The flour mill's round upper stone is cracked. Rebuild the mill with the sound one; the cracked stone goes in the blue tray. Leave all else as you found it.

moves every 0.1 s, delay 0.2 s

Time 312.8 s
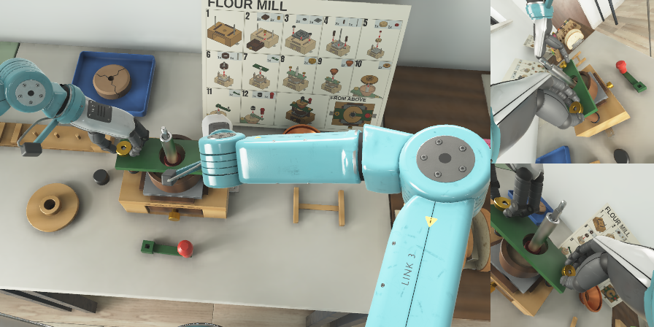C566 R488689339500600500511500599023t516528624i524565625m506566625e553616298 L443689342500600500401500510021t515472624i524436625m506435625e369626300

R502501499500552499500t499511497i499496498m500493497e457512511 L501501500500552501500t500489497i499506498m500504498
R501501499500545499500t500513497i499495499 L502501500500545501500t499492498i499505499m500503499
R500500499500529499500t501505499i500498499m500498499 L501500500500530501500t500496500i500502500m500501500
R500500499500512500500t501499500i500501500m500502500 L501500500500513501500t500499500i500499500m500499500
R501500500500489500500t501498500i500502500m500502500 L501500500500490501500t499500500i500499500m500498500
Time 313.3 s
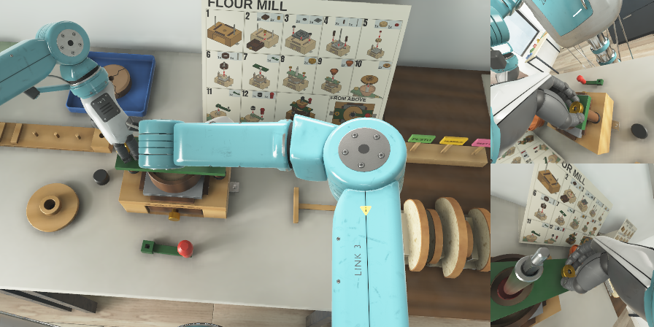C566 R488689339500600500580500560023t514527624i524565625m507565625e535622303 L444689342501600500440501580023t516473624i524436625m506435625e391630308

R501500500500469500500t501497500i500502500m500503500 L501501500500470501500t499501500i500498500m500498500e468497492
R500500500500454500500t501497500i500502500m500503500e535485493 L500501500500454501500t499501499i500497500m500497500
R500500500500447500500t500495500i500506500m500506500 L499500499500447500500t500504499i500494500m500494500
R500499500500446500500t500495500i500507500m500507500 L499499499500447500500t500508499i500491500m500492500
R500499499499449501500i500506500e540490484 L500499499500449500500t500507500i500493500e465482484
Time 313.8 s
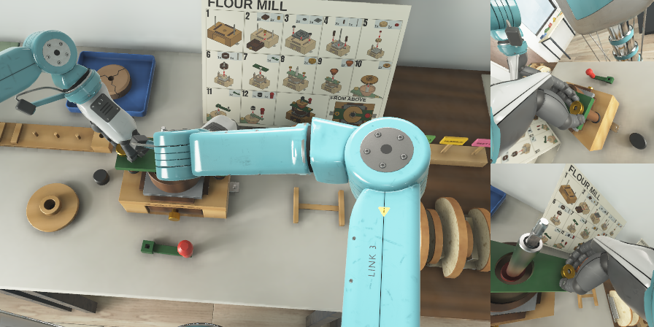C566 R489689339501600500537500593031t515523624i524569625m507569625e547618300 L444689342499600500407499536030t515476624i524432625m506431625e375628303

R500500500499455501500 L500500500500455499500t500503500m500496500
R500499500500462501500 L500500500501463499500e484476491
R499500500500467501500 L500500500500468499500
R500500500500469501500e512491492 L500499500500470499500e499476499
R500500500500471501500i500501501e506485495 L500500499500471500500t500500501
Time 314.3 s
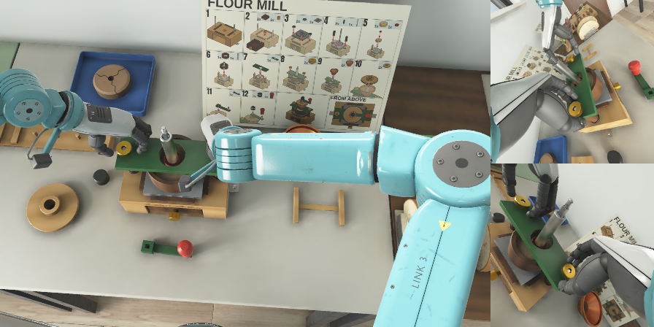C566 R488689339501600499462501593041t515519624i524575625m507575625e562614294 L444689342500600500407500462042t515482624i524425625m506425625e364618298

R501499500500473500500 L500500499500473500500
R500500500499474500500 L500500500500473499500
R500500501499474500500 L500500501500473499500
R500499502500474500500e501504500 L500500501500473500500
R500500501501473500500e509525498 L500499501500472500500
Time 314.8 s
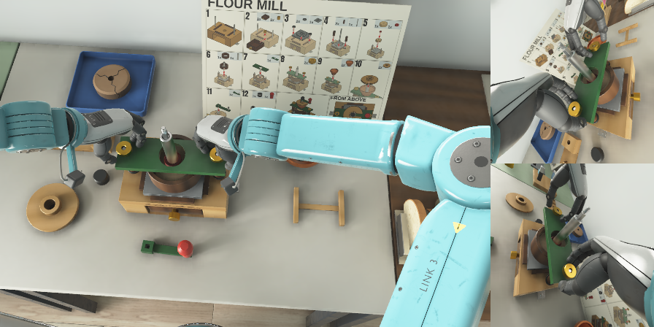C566 R489689339501600499422501563041t515519624i524576626m507575625e563607293 L444689342500600500437500423042t515482625i524425625m506425625e364616298

R500501499500472501500e510540498 L501499500500472500500
R500500499499471501500e504541499 L501500500500472500500e515504509
R500500500500466500500e494541502 L500501500500467500500
R500500500500456500500 L500500500500456500500
R500501500500447500500 L500501500500447500500e543509518
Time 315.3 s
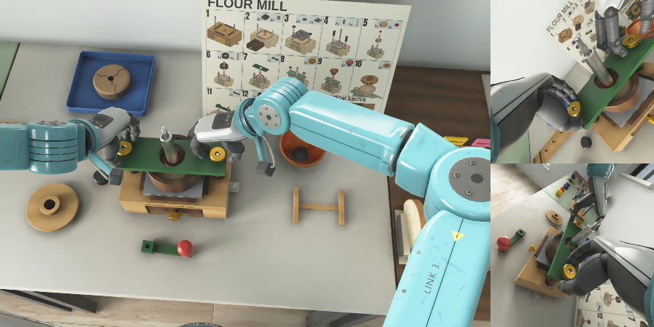C566 R488689339501600500401501516041t515519624i524576626m507575625e565625293 L444689342500600500485500401042t515482625i524425625m506425625e371619302

R500500501500443500500 L500500501500443500500
R499500500500444500500t500504501i500494500m500496501 L500500500500445501500t500495500i500505500m500504500
R499500500500449500500t500509501i500493500m500491501 L500501499499450501500t500494500i500510500m500510500e542506509
R499500500500461499500t500510500i500493499m500491500 L501501498499461501500t500494500i500505500m500510500e534493506
R500499500501479498500t500505500i500494500 L501499499500479501500t500494500i500506500m500505500
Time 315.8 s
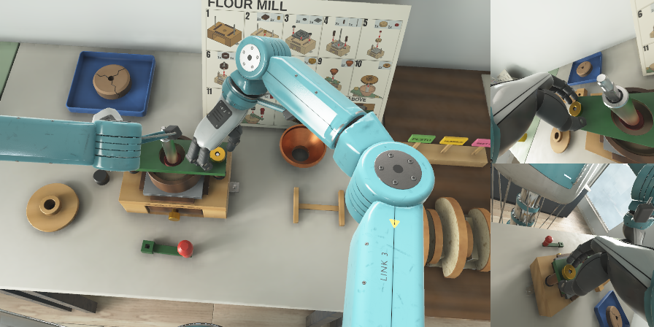C566 R488689339499600499430499429034t515522625i524571626m507571626e540632301 L444689342501600500572500430035t515479625i524429626m506428625e392624309

R500500500501493498500t500503499i500497499m500499499 Lt500495500
Rt501515496i499493499m500495498 L500500500t501492498i499505499m500504498
Rt502527490i498488496m499489495 Lt502481494i498510497m500510496
Rt503534486i498485495m499485494 L500500500500501500500t502480493i498511497m500511496
R500499500501514499500m499486494 L500500500500514500500t502479493i499511497m500511496
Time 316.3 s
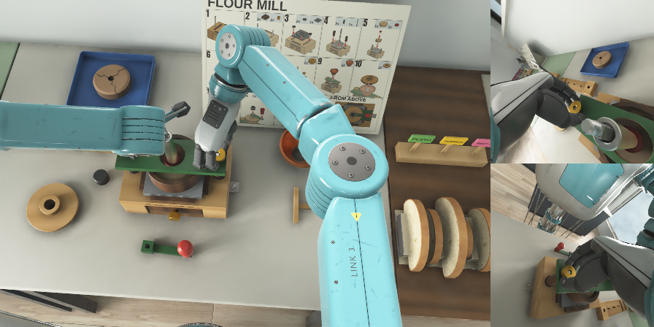C566 R488689339500600499444499417022t515527624i523564625m506565624e532631302 L444689342500600500583500444023t516472624i524434625m506434625e397622310

R500499500501531499500t503532487i498485495m500485494 L500500500500531499500t501485495i499509497m499509497e478489497
R500499500501545500500t503529490i498486496m500487495 L500500500500544499500t500486496i499507498m499508498
R500500500500552500500t502521493i498491497m500490497e559498482 L500500500500552500500t501484495i499508498m499508497e459486489
R500500500500556500500t502515496i499494498m499494498 L500500499500556500500t501481494i499509498m500509497
R501500501501557500500t501512497i499495499m499495499e546483480 L500500499500556500500t501479493i499510497m500510496e455489484
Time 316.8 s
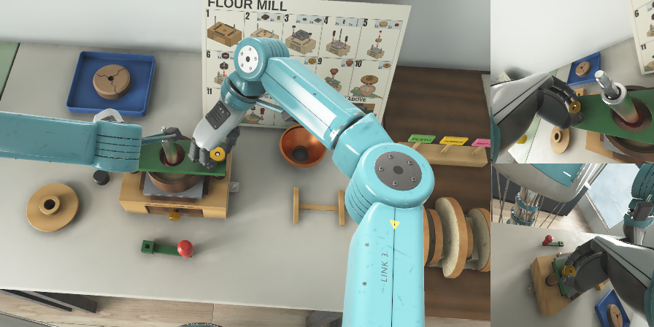C566 R488689339501600500408501460021t515528624i524564625m507565625e552631298 L444689342500600500539500408022t516472624i524435625m506434625e385618308

R500500501501549501500t501509498i499496499m500496499e531471486 L500500500500548500500t501480493
R500500500501538501500t500508498e514461494 L500500500500538499500t501481494i498509497
R501500501500532501500i499496499e502457499 L500500500500531499500
R501500500500530500500t501510498 L500500500499530500500t500487496i499505498m500507497
R501500500500529500500t501512497i499495499m500494498e496476500 L500500500499529500500t499489497i499505499m501506498
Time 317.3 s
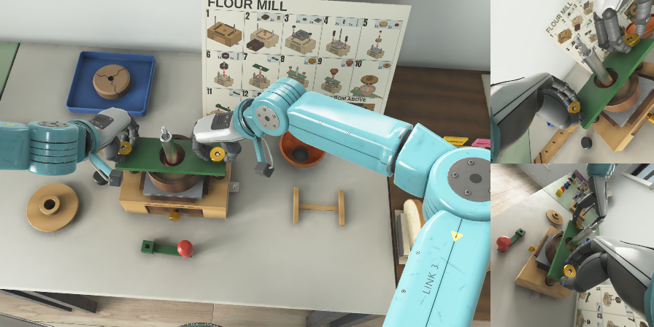C566 R488689339501600500408501539023t515527624i524565625m506565625e565616293 L444689342500600501461501408022t516472624i524435625m506435625e368613300

R501500500500529500500t501514496i499494498 L500500500500529500500e498484498
R501500500500529500500 L501500500500528500500t500484495i499508498m500508497
R501500500500528500500t501512497 L500500500500528500500t500486496i499507498
R501500500500527500500t501514496i499492498m499492497 L500500501500526500500t500484495i499507498e504494501
R501500500500526500500t501515496m499491497 L501500501501524500500t500486496i499506498m500507497e496513501
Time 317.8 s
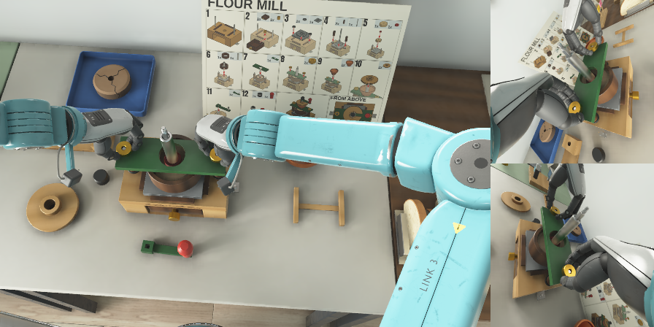C566 R488689339501600499439501579022t515528624i524565625m507566625e564611293 L444689342500600500420500439022t515472624i524435625m506434625e368606299

R500500501500525500500t501516495i498491497 L501500501500524500500t500483495i499507498m500508497e490531499
R501500501500524500500 L501500501500524500500t501479493i499508497m500509496
R501500500500527500500t501509498i498494499m500494498 L501500501500528500500t501476492i498510497m500511496e498537501
R501500500500537499500t501510498 L501500501500538500500t501474491i498512497m500512496e507542504
R501500501500547499500t501512497i499493498 L500500501500547500500t501473491m500512496
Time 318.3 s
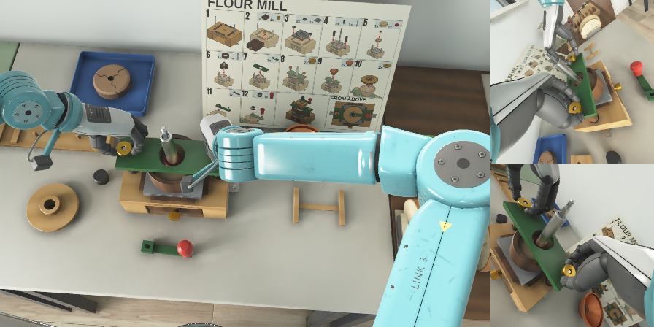C566 R488689339500600500480500598022t516528624i524565625m506565625e560615296 L444689342500600500402500480022t516473624i524436625m506435624e366618299

R501501501500553500500t500513496m500493497e460510515 L500500501500553500500
R501501500500555500500 L501500500500555500500t499478493i498510497m500511496
R501500500500551499500 L502500500500552500500t498483495i499508498m500509497
R501500499500543499500t500510498i499495499m500496499e465511507 L502500500500545501500t498489497i499505498m500506498
R501500499500528499500t500504500i500498500m500498500 L502500500500529501500t499496499i500502499m500502499
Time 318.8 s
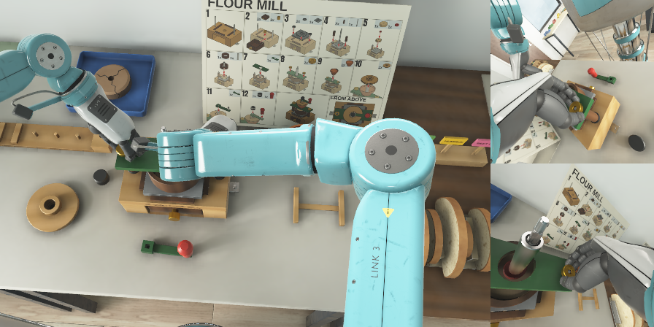C566 R488689339500600499565501576022t516527624i524565625m506565625e540621302 L443689342501600501423500564022t516472624i524436625m507435625e383629306

R501500499500510499500t500499500i500501500m500501500 Lt500500499i500499500m499500500
R501500500500487500500t500499500i500501500m500501500 L501500499500488501500t500501500i500499500m500499500
R501500500500467500500t500498500i500502500m500502500 L501500499500467501500i500498500m500498500e466498492
R501500500500452500500t500498500i500502500m500503500 L500500499499453501500t499501500i500498500m500497500
R500500500500446500500t500495500i500506500m500506500e543486489 L499500499499447500500t500504500i500494500m500494500e450493482
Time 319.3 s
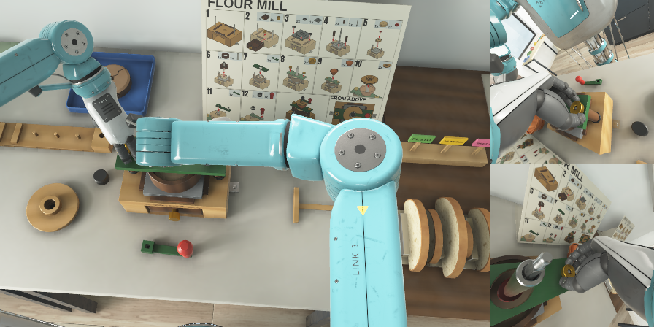C566 R488689339500600499568500574026t516525625i524566625m506566625e539621302 L444689342500600501425500567027t517475624i524434625m507434625e385629307

R500500500500446501500t499492500i500508500m500508500 L499500499500447500500t499508500i500492500m500492500
R500500499500449501500t499494500e540490484 L499500500500449500500e464481483
R500500499500455501500 L500500500500456499500t499503500
R500499499500463501500 L500499499500464499500e486477492
R500499500500468501500t500501500i499501500 L500500499500469499500i499499500
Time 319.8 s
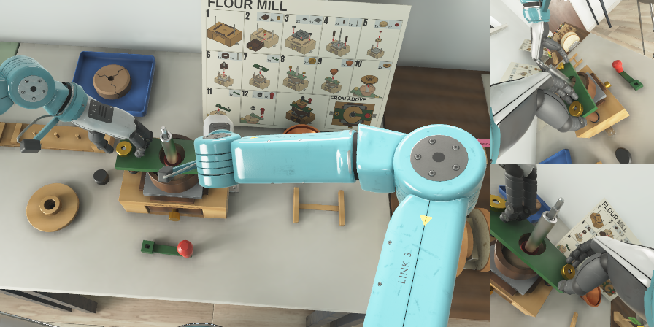C566 R489689339501600500485501599042t515518625i524575625m506575625e558615296 L444689342499600500401499483042t516483624i524425625m507425625e366622299

R500500500500470500500 L500500500500471499500e500477499
R500500500500471500500e506486495 L500500500500472499500
R500500500499472501500 L500499499500473500500
R500500500499474501500e497481500 L500500500500473500500
R500500500500474500500 L500501500500473500500
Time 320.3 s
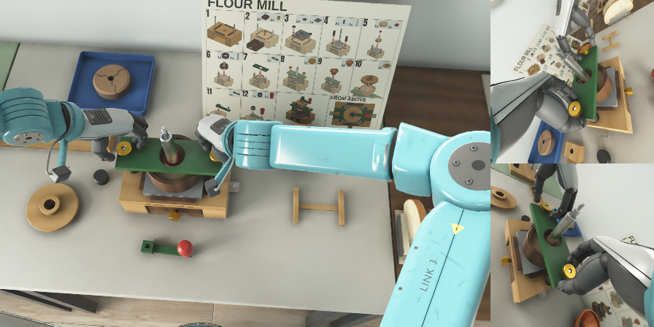C566 R488689339501600499436501576042t515519625i523576625m506575625e564610293 L444689342500600500423500436042t515482624i523425625m507425625e364613297

R500500501500474500500e501504500 L500499501500473499500
R500500501500473500500e510528498 L501499501500473499500
R501500500500472500500e510540498 L501500501500472500500
R501500500500471500500e503541500 L501500500500471500500
R500500500500466500500e495542502 L500500500500467500500
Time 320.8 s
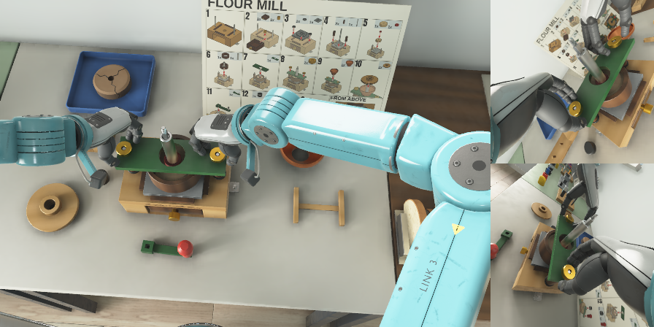C566 R488689339501600500408501538042t515519625i523576625m506575625e565616293 L444689342500600500462500407042t515482624i523425625m507425625e367618299

R500501500500456500500 L500500500500457500500
R501501500500447500500 L500501500500447500500e543508518
R500500500500443501500 L501500500500443500500
R499500500500444500500t500505500i500496500m500496500 L500500500500445501500t500495500i500504500m500504500
R499500500500449499500t500506500i500491500m500490500 L500501499499450501500t500490500i500510500m500510500e542509509
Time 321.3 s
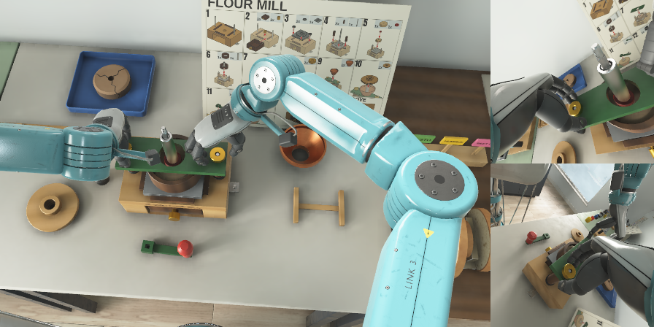C566 R489689339500600500409500460042t515519625i523576625m506575625e552631298 L444689342501600501541500409042t515482624i523425625m507425625e384622307

R499499500500460499500i500490500m500493500 L500501499499461501500t500492499i500503500m500504499e534498506
R500499500500479499500t500505500i500495500m500495500 L500500500500479501500t499500500m500501500
Rt500505500i500497500m500497500 Lt500498500i500503500m500503500
Rt500503499i500499500m500499500 Lt500498500
Rt501515495i499493498m500493497 Lt500496500
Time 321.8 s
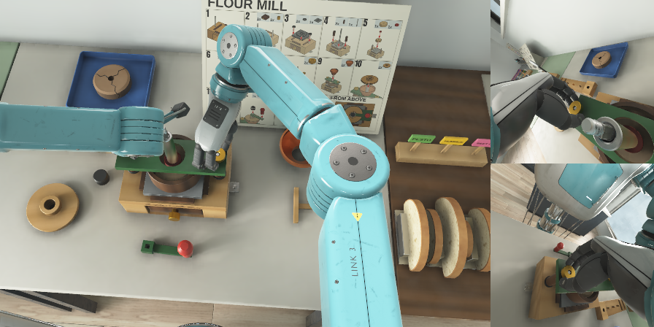C566 R489689339499600499444499417026t515525625i523566625m506567625e533631302 L444689342500600500583500445030t515476624i523430625m507431625e397624310

Rt502524491i499489496m500489495 Lt501491498i500504499m499504498
Rt502524492i499489496m500489495 Lt502474491i499511496m499512495
R499500500501506500500t502525491i499487496m499487495 L501500499500506500500t504463483i498518493m499518491
R499500500501522499500t502526491 L500499500500522500500t504466485i498516494m499517493
R500500500500538499500t502525492i498488497 L500499501500538500500i497517495m499517493e473486496
R500500501500549500500t502526491e556501484 L500499501500549499500t503470487i497516495
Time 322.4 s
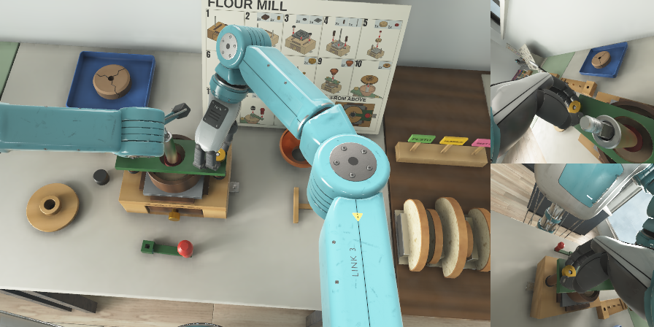C566 R489689339501600500438500421021t516528624i524564624m506565624e538631301 L444689342500600500579500439020t515470623i524435625m506434624e394623310

R500500501501554501500t501523492i498490497m500489496 L500499501500554499500t503473490i498513496m500514495
R500500501501557500500t501520494i498491497m500490497e551490479 L500499501500557500500t502478492i498511497m501511496
R500500501501553500500t500515496i498493498m501492498e537475484 L500500501500553500500t501483495i499508498m501508497
R500500502500543501500t499511497i498495498m500494498e520465492 L500500500500542500500t500487497i499506499m501506498
R501500502500534501500t499509498i499497499m500496499e509459496 L501499500500533499500t500490498i499504499m500505499
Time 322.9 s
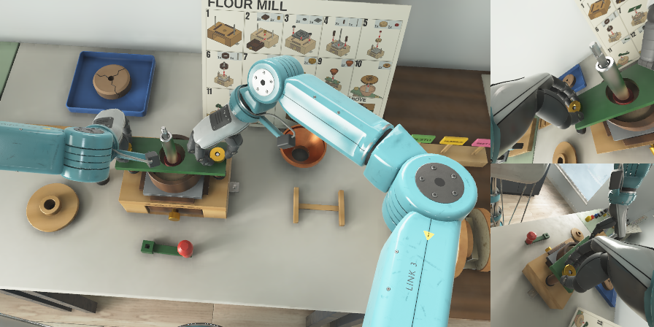C566 R488689339502600500400502501021t516528624i524563625m506565625e563627293 L444689342500600500500500400021t516471624i524435625m506435625e373616303

R502501501500530501500t499508498i499498499e499461500 L501500500500530499500t500492498i499503499m500504499
R502501501500529500500t499509498 L501500500499529500500t500493498m500503499
R502501501500528500500t500513497i499494499m500493498e496480500 L501501500499529500500t500494499i500502500e496486496
R502501500500528500500t501516495i499492498m500492496 L501501500500529500500t501492498i500504499m500504498
R502501501500529500500t501516495m500491496 L501500499500528500500t501487496i499506498m500507497e506479499
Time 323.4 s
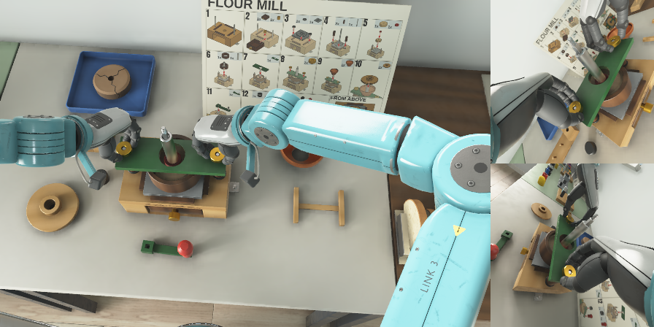C566 R488689339501600499417501556023t515527624i523565625m506566625e564609293 L443689342500600500443500418023t515472624i523434625m506434625e366612298

R502501501500529499500t500514496 L501500500500527500500t501486496e506485501
R502500501500527499500t500515496 L501500501500526500500t502485495i499507498m500508497e500504501
R502500501501526500500t501518494i498490497m499489496 L501500501500525500500t502480494i499509498m500510497e494524500
R502500501501526500500 L501500500500525500500t502476492i499510497m500510496
R502500501500526499500 L501500500500526500500t501476492e495534499
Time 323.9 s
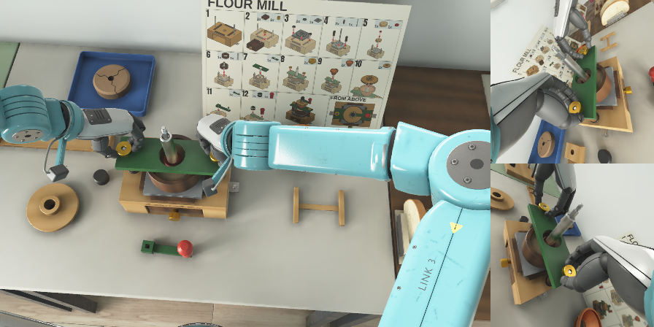C566 R488689339500600499454501589022t516528624i524565625m507566625e563613294 L443689342500600500411500454022t516472624i524435625m506435625e366611298

R502501501499534499500 L501500500500534500500t501478493e504542503
R502501501500544499500 L501500500500544500500t500480494i498508498m500508497
R502501500500552499500e460510516 L501500499500552500500t500482494i498507498m500507497
R502500500500556499500t500519494 L501500499500556500500t500483495i499506498m500506498
R502500500500553499500 L501500499500554500500t500485495
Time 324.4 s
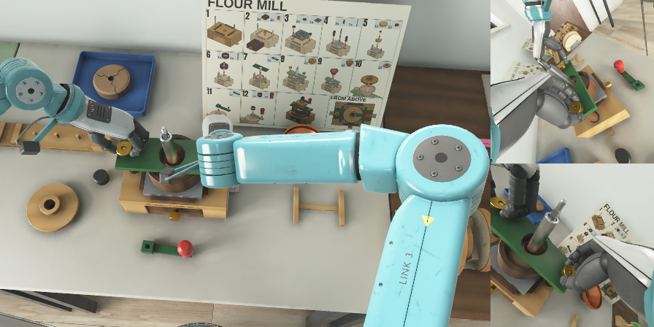C566 R488689339500600500515500599022t516528624i523564625m506565625e550617300 L443689342500600501401500514022t516472624i524435625m506436625e372627302

R502500499500547499500e464512507 L502500499499548501500t499486496i499506498m500505498
R502500498500534499500t500509498i499496499m500495499 L502500499500535501500t500493498i499503499m500503499
R502500498500519500500t500500499i500501500m500501500 L501500499500519501500t500499500i499500500m500500499
R502500499500496500500t500499500i500501500 L501500499500497501500t500501500i500499500m500499500
R501501499500474500500t500499500i500502500m500502500 L501500499500475502500t499501500i500498500m500498500
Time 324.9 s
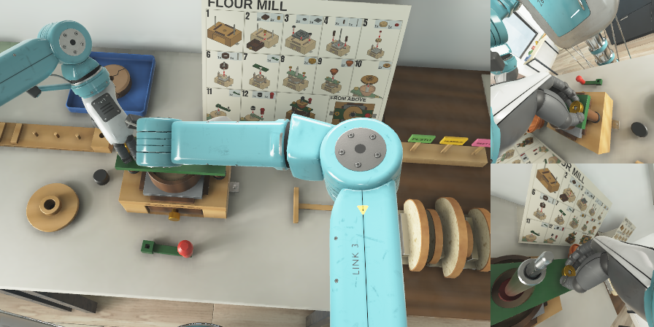C566 R488689340500600500581500559022t517527624i523565625m506565625e534623303 L444689342502600500441501580023t517472624i524434625m507435625e392630308

R501500499500457500500t499499500i500502500m500502500e532486495 L500500499500458501500t499501499i500498500m500497500e455498488
R500500499500447500500t499498500i500503500m500504500 L499500499500448500500t499502499i500497500m500496500
R500500499500444500500t498493500i500508500m500507500 L499500499499446500500t500507500i500493501m500492501
R500500499499446501500t498492500i500509500m500507500e543489484 L499500499500447499500t500508501i500493501e460484482
R500500499499450501500t498493500i500508500 L500500500500452499500t500505500i500495500
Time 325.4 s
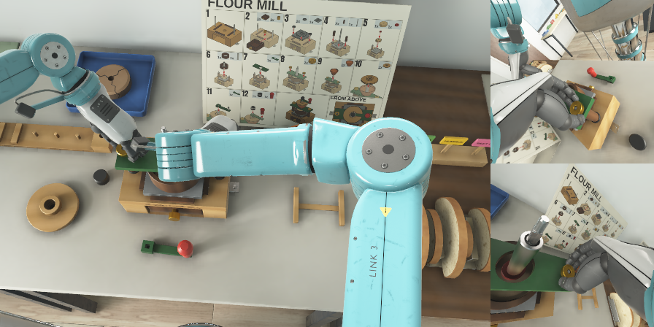C566 R488689339501600500534500594029t517524624i523568625m506569625e550618300 L444689342499600501405499532030t515476624i524431625m507431625e372628302

R500500499500458501500t499497500 L499500500500460499500t500501500i500497500m500498500e483476491
R500500500500465501500t499500500i501503500 L500500500500467499500
R499500500500468501500t500501500e513491492 L500500500500470499500
R499500499500470500500i501500500m501500500 L500500499500471500500e501484500
R500500499500472500500t500501500e502484497 L500500499499472500500
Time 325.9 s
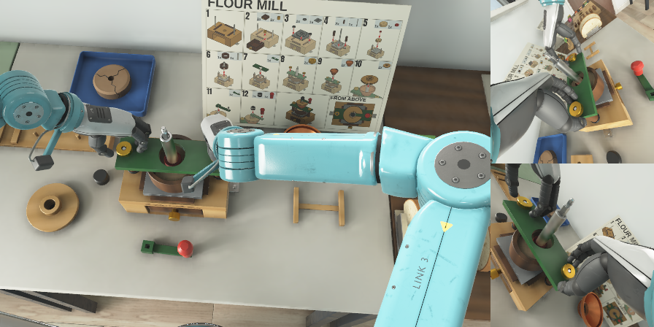C566 R489689339501600499460501591044t515517624i524578625m506575625e563614294 L444689342500600501409500459042t515482624i524425625m507425625e364617297

R500500500499473500500i500498500 L500500500499473499500
R500500501499474500500 L500500501500473499500
R500500501500475500500i499498500 L500500501500473500500
R500500501501474500500e508521499 L500500500500473500500e509506505
R501500500500472501500e512538497 L500500500501473500500
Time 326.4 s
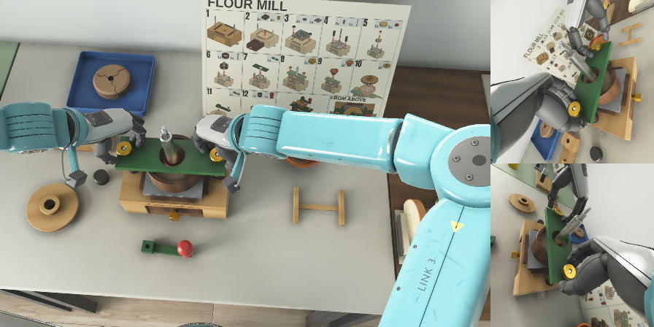C566 R488689339501600499421501561043t515518624i524576625m507575625e563608293 L444689342500600500439500421042t515482624i524425625m507425625e364618298

R501501499499471501500e507542498 L501500500501472500500
R500500500500469500500e498540501 L501500501500470500500
R500500500500460500500e484538507 L500500500499460500500
R500501500500450500500 L500500500499450500500
R500501500500444500500 L500500500500444500500
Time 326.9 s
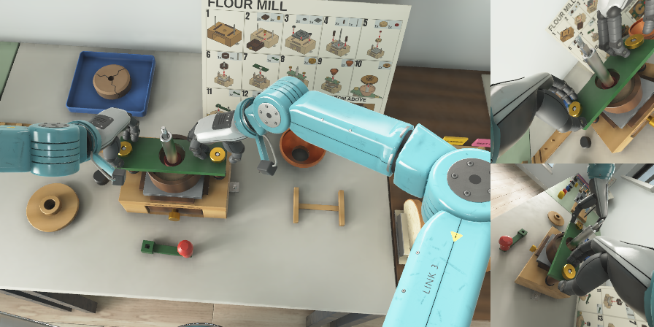C566 R489689339501600500401501513042t515518624i523575625m507575625e563627294 L444689342500600500487500401042t515482624i524425625m507425625e373621303

R499500500500443500500t500502500i500498500m500498500 L500501500500444501500t500497500i500503500m500503500e548512514
R499500500500447500500t500508500i500492500m500492500 L500501499500448501500t500491500i500509500m500508500e546505511
R499499500500456499500t500501500i500498500m500499500 L500500499500456501500t500495500i500502500m500502500e540495508
R500499500500473499500t501512498i500495499m499495499 L500500500500474501500t501481496i499509498m500508497
Rt502527492i499488497m499488496 L500500500500490500500t503467488i498516495m499516494
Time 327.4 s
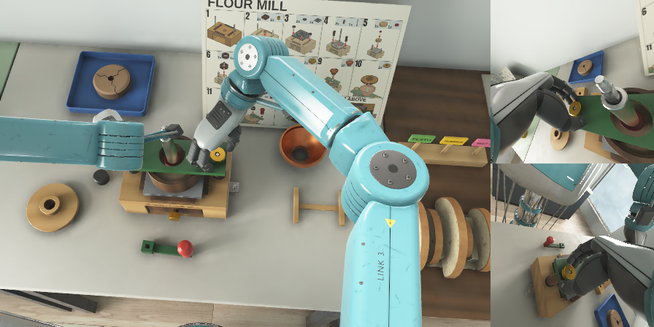C566 R488689339499600499432499427034t515522624i523571625m507571625e536632302 L444689342501600500573500432032t516477624i524430626m507430625e395624310

R501500501501498498500t504541483i498480494m499480492 Lt505458480i498523493m499522491
R499500500t505540481i498482494m499482492 Li498520493
Rt505540480i498482494m499481492 Lt504460480i497521493m499520492
R499500499501509499500 L500499501500510500500t504461480
R499500500501526499500m500481492 L500499501500526500500t503465484i497518494m499517493e483489498
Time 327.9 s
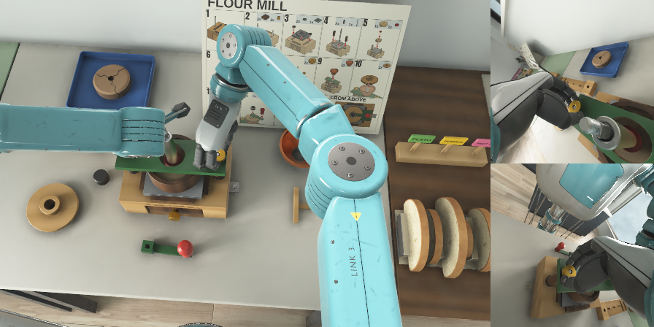C566 R489689339500600499444499417020t516530623i523564624m505566623e532631302 L444689342500600500583500445021t516470623i524434625m506434624e397624310

R499500500501541499500t504536483i498485495m501484493 L499500500500541500500t503471489i498514496m500513495
R499501500500551500500t503531487i498487496m501486495e558499483 L499500500500551500500t502478492i499510497m501510496
R499501500500556500500t503527490i498489497m501488496 L500500501500556500500t501482494i499508497m501508497
R500501500501557500500t502523492i498491498m500490497e550487479 L500500501500557500500t501485495i499506498m501506498e455488484
R500501500501551501500t502520493i498493498m500491497e535475485 L500500500500551500500t501487496m500505498
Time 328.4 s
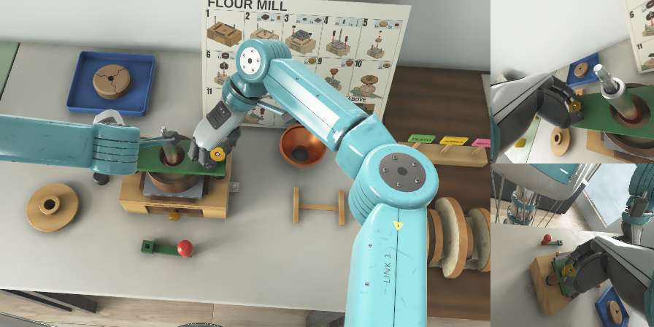C566 R489689339501600500406501465020t516530623i524564624m506565624e556631296 L444689342500600500536500407021t516471624i524434625m505434624e381619306

R500501501500540501500t501517495i498494499m500493498e517465493 L500500500500541499500t501484495m500506498
R500501501500532501500t501516496i498495499e503459499 L501500501500534499500t502479493i499509498m500509497
R500501501500530500500t501515496m500494498 L501500501500530499500t503473490i498512496m500513495
R501501501500529500500i499496499e494470501 L501500500500529500500t503470488i498514496m500514495
R501501501500529500500 L501500500500529500500t503470488e496485496
